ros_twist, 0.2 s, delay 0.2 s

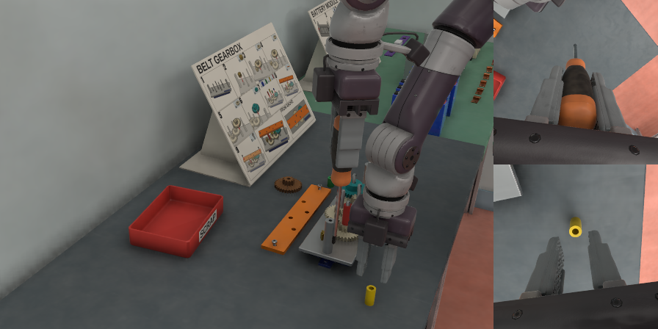R 280 246 924, 1 0 -100, -100 0 -1, 30. L 323 355 1181, 0 -1 -100, -53 85 0, 30. Base. Camera 127 1055 1541, 38 -79 -47, -90 -45 2

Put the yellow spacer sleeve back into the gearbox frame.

right_twist: {linear: {x: 0.004, y: -0.001, z: -0.063}, angular: {x: 0.00, y: 0.00, z: 0.00}}
right_gripper: {position: 0.030}
left_twist: {linear: {x: 0.000, y: 0.000, z: 0.000}, angular: {x: 0.00, y: 0.00, z: 0.00}}
left_gripper: {position: 0.021}
cmd_vel: {linear: {x: 0.000, y: 0.000}, angular: {z: 0.00}}
